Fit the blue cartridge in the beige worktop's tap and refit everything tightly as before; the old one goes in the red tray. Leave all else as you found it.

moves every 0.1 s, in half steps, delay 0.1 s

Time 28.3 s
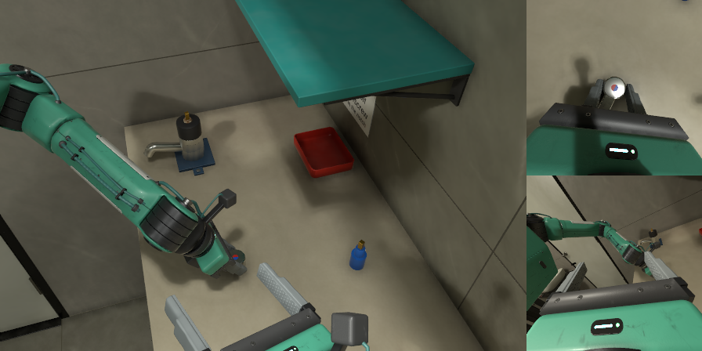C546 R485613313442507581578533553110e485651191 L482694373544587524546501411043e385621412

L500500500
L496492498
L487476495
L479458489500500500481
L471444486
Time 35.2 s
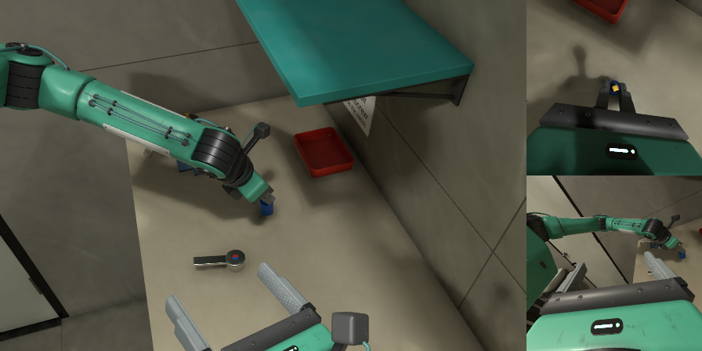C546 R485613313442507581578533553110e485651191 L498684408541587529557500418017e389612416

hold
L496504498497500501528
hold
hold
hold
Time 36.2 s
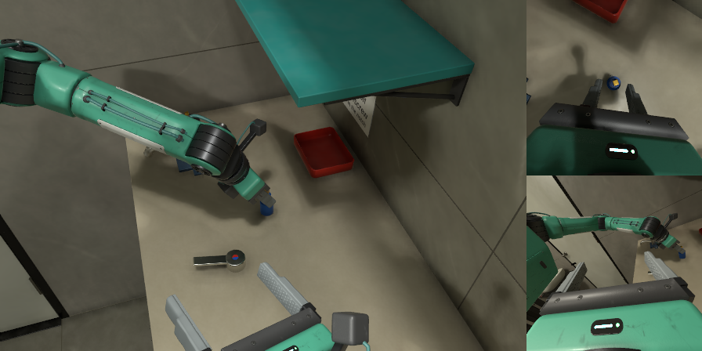C546 R485613313442507581578533553110e485651191 L496681407541587528557499418045e387611417

L457428489500496500500
L448434505500492500535
L435440527500488500500
L425444547499484502500
L419452562499482502500
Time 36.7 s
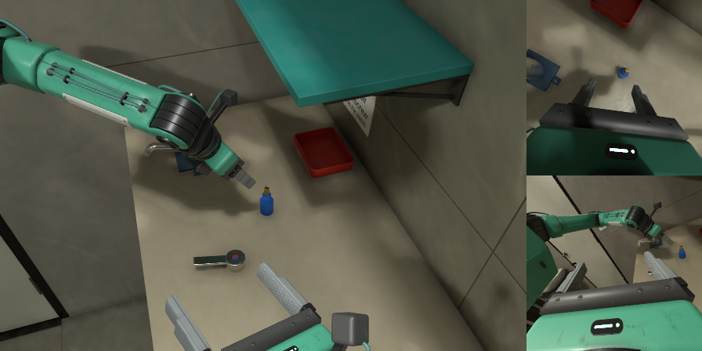C546 R485613313442507581578533553110e485651191 L482663408539587531562500422079e376603422

L418460568499480502500
L420470573500480500500
L421476576500480500500e429458504
L423480579502480501500
L427484583502482501500
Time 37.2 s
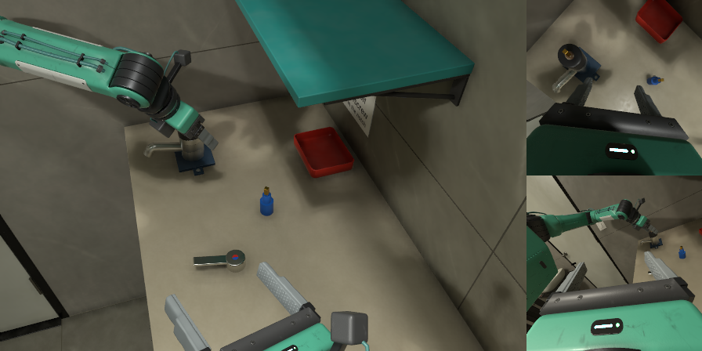C546 R485613313442507581578533553110e485651191 L461654427533587537575499434080e355592425

L435496579500484500500
L446504573501486498500
L465514555502490501500
L482518538
L495512517
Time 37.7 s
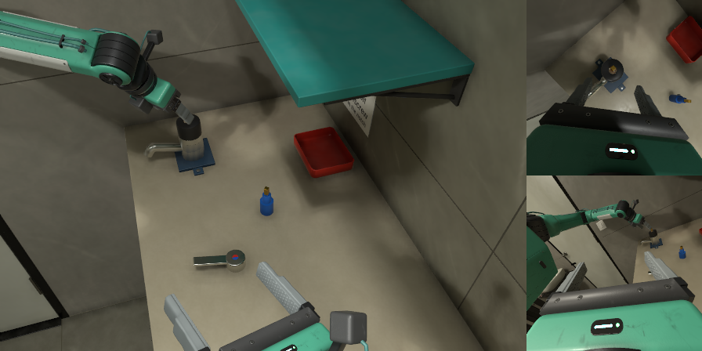C546 R484613313442507581578533553110e485651191 L447655445528587541583500444080e341586423

L498504506
L499498497501500498500
hold
hold
hold
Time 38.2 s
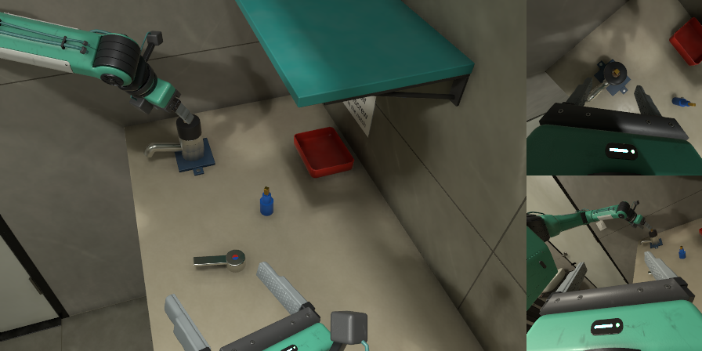C546 R485613313442507581578533553110e485651191 L447657447528587541583500444080e341586423

hold
L502498496
L502496494
hold
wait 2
L505514504
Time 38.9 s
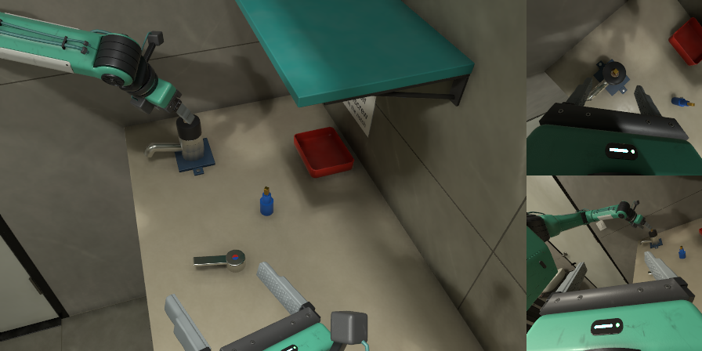C546 R485613313442507581578533553110e485651191 L447657447528587541583500444080e341586423

L510534513
L516550519
L517552522
L515548521
L512540518
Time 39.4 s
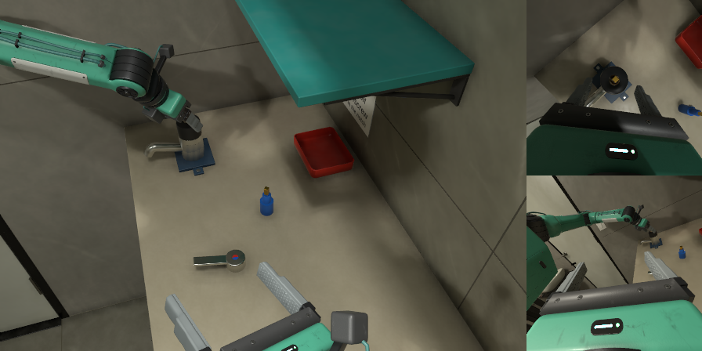C546 R485613313442507581578533553110e485651191 L450666451528587541583500444080e346591423

L508528512
L505518509
L503508503
hold
hold
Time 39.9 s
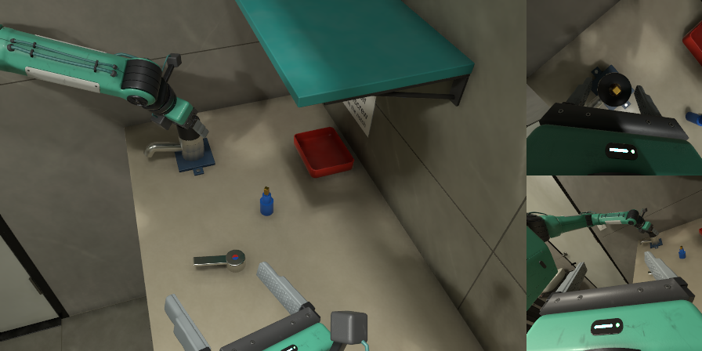C546 R485613313442507581578533553110e485651191 L453674455528587541583500444080e350594423

L499498497499500502460
L499498497499500502460
L499496497500500500460
L499496497501500498460
L499496497502500501490
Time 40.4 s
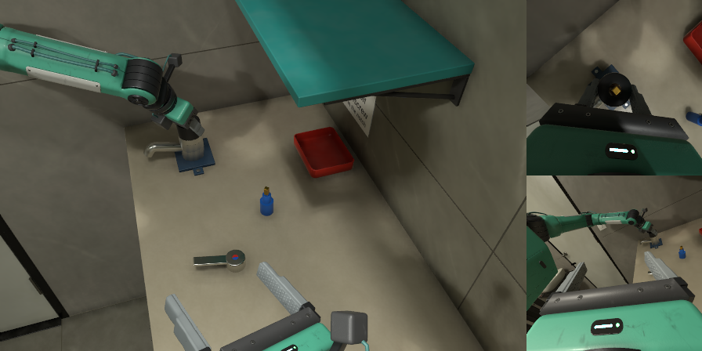C546 R485613313442507581578533553110e485651191 L453674455528587541583500444055e350594423

L499496497500500500490
L499496497501500498490
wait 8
L497486497
L497476497
L497460497
L497450497
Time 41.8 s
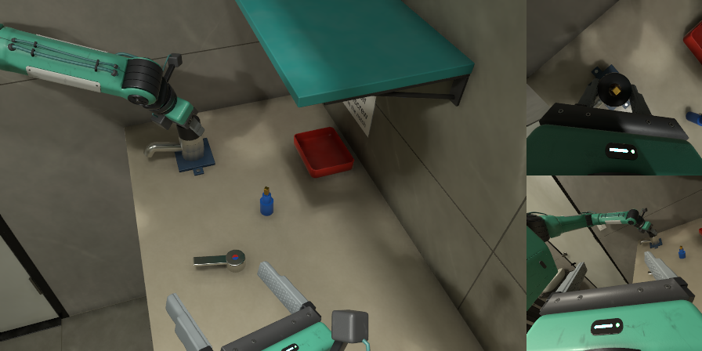C546 R485613314442507581578533553110e485651191 L453673455528587541583500444055e349594423

L500450496
L501444498
L501442498
L500442496
L499448487
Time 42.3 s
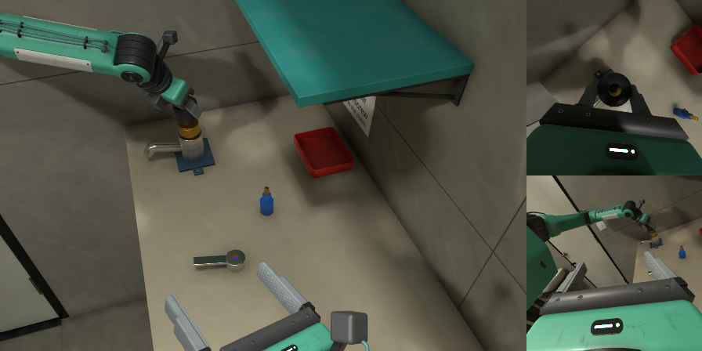C546 R485613313442507581578533553110e485650191 L453659455528587541583500444055e347589424

L502454475500502500500
L504472454499506502500e501488503
L505492435499508502500
L506510422500510500500
L508524412500512500500
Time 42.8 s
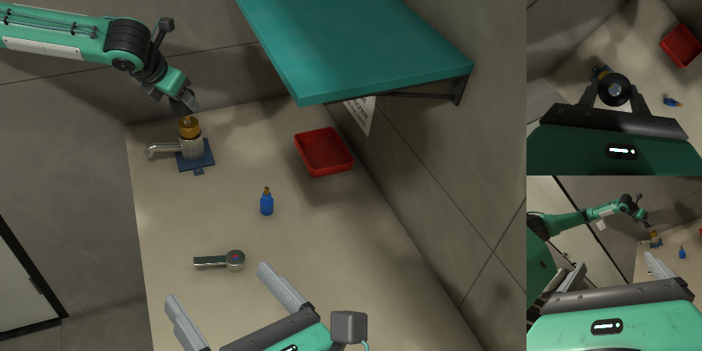C546 R485613313442507581578533553110e485650191 L453650446529587540581500441055e346586424

L508534406500514500500
L507542403500516500500
L505550403500516500500
L506554405498516499500
L508560406498516499500
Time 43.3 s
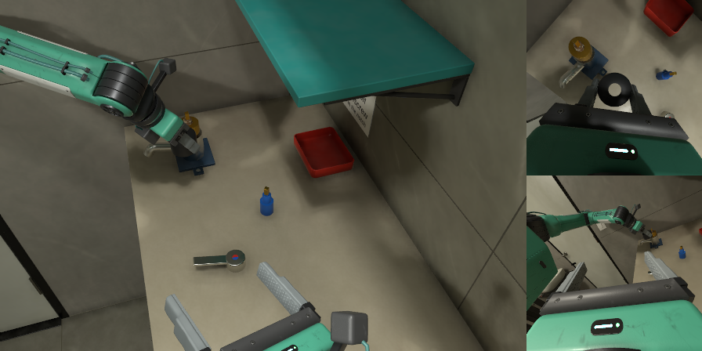C546 R485613313442507581578533553110e485650191 L455660422534587536573500431055e349592424

L507562410500516500500
L505564420500516500500
L504564428500516500500
L505560441501512498500
L503558451501510498500
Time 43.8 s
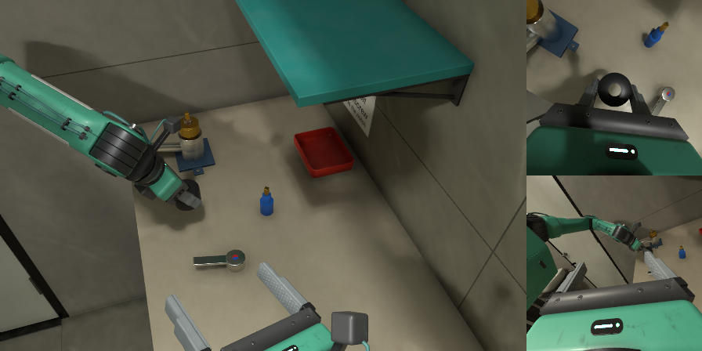C546 R485613313442507581578533553110e485650191 L458677400539587530562500421055e355603421

L500552468500506500500
L499546480500504500500e518520492
L499534491
L499522497
L498512499
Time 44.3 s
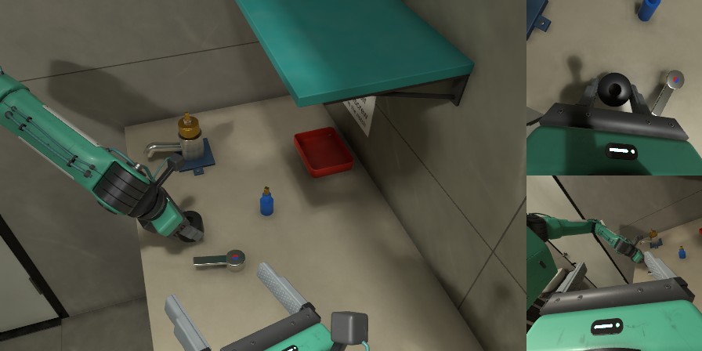C546 R485613313442507581578533553110e485650191 L458691393541587529558500418055e360610419

L498508499
hold
hold
hold
L499502497500500500525
hold
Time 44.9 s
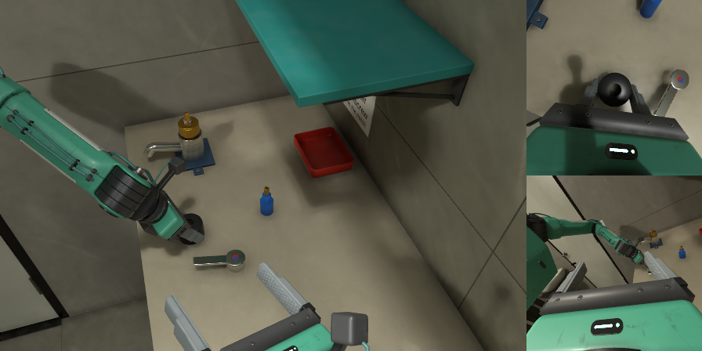C546 R485613313442507581578533553110e485650191 L458692393541587529558500418055e360611419

hold
L498498499
L495490496
L489476491
L480456485500500500488
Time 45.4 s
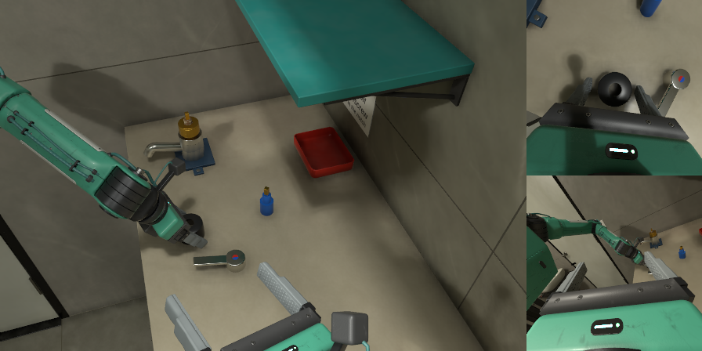C546 R485613313442507581578533553110e485650191 L458693393541587529558500418080e360611419

L472440480
L469434485
L474436500498500504500
L481438525496500509500
L485438552492502514500
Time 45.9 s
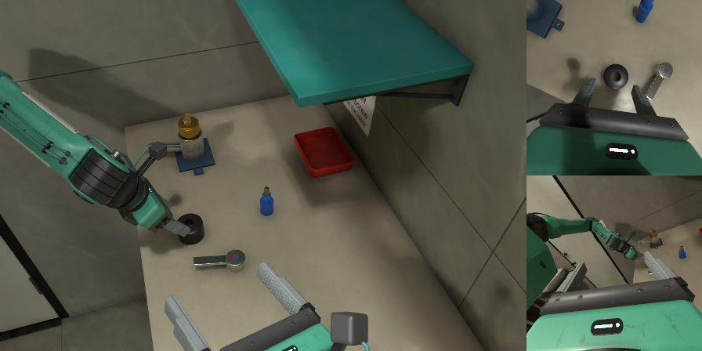C546 R485613313442507581578533553110e485650191 L452678390540587528558500418068e354604421

L490440576488504519500
L494446588487504521500
L499450592487504521500
L500456595487504521500
L501462598487504521500
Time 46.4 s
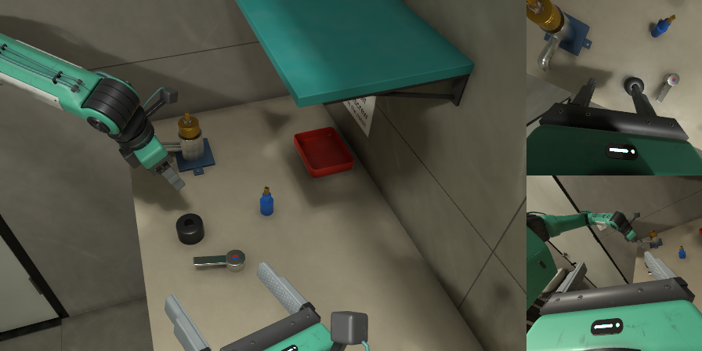C546 R485613313442507581578533553110e485650191 L449664409526595518555501416068e348590424

L501466598487504521500
L503470598487506521500
L505476599487506521500
L506482595490504520500
L506490585491502516500
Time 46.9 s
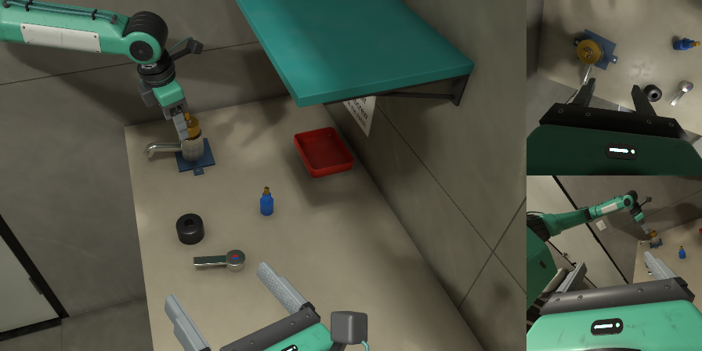C546 R485613313442507581578533553110e485650191 L450656436508600505551500414068e354586426

L505502567494502510500
L503514546498502506500
L500516526
hold
L498500499
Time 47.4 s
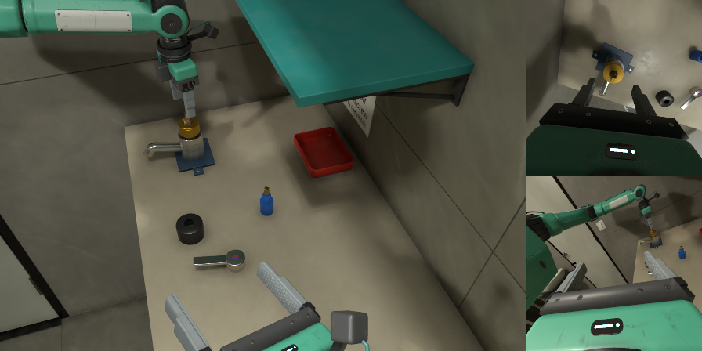C546 R485613313442507581578533553110e485650191 L452657453500600499549500413068e363588426

hold
hold
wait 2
L501498498
hold
L499498497
